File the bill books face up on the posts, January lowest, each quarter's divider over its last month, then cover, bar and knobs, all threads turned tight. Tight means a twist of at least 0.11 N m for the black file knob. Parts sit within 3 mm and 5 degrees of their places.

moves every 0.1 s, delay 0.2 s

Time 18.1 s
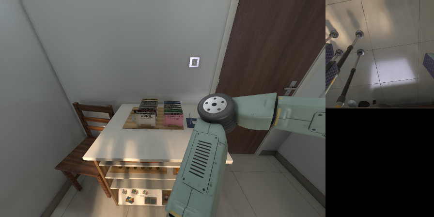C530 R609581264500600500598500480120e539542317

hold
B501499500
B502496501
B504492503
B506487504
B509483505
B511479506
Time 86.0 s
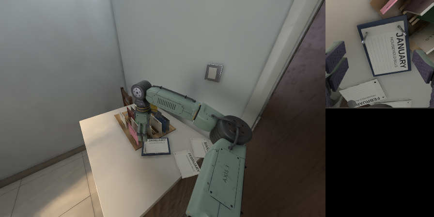C530 R473601364498600503507497600095e550561318

hold
R500514501501500501500
R500528502501501502500
R501533503
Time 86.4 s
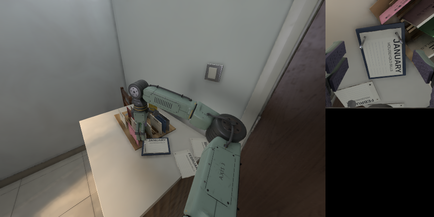C530 R473601364498600504507496600095e551562318

R500529502e505513500
R499523501
R500519501
R500512501
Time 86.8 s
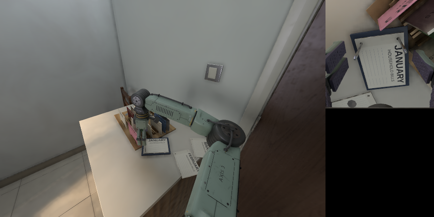C530 R473614365496600505508496600095e553569319

hold
hold
R500499500500500500485
R500500500
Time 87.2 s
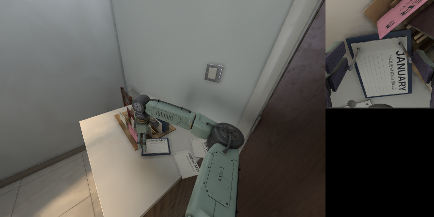C530 R472618365496600505508496600095e553571319

hold
hold
hold
hold
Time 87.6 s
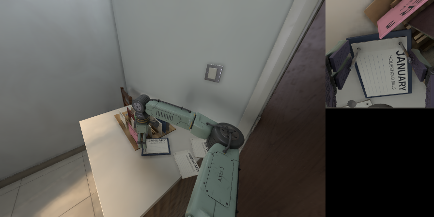C530 R472618365496600505508496600083e553571319

R500500500500500500495
hold
hold
hold
hold
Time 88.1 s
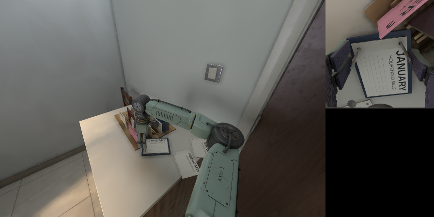C530 R472618365496600505508496600083e553571319

R501499495
R501499489
R502499483
R501498481
R501499479e509497493
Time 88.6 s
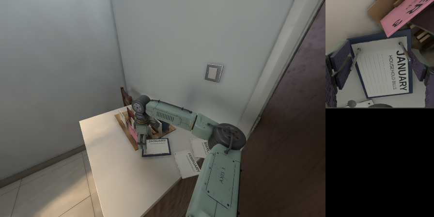C530 R473618361496600505508495600083e555571317

R501499478e508495493
R501500474499501500500
R498501474499502500500
R496504475498505499500
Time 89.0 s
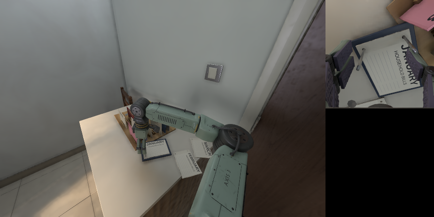C530 R473618352496600505508495600079e558570315

R495504482497506498500
R497502491498504499500
hold
hold
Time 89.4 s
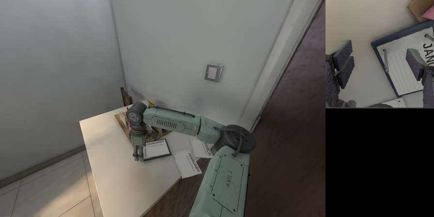C530 R472619345498600503515497599079e558569315

R500487500
R501475501500499500535
R506471505501497500500
R514476510501493500500
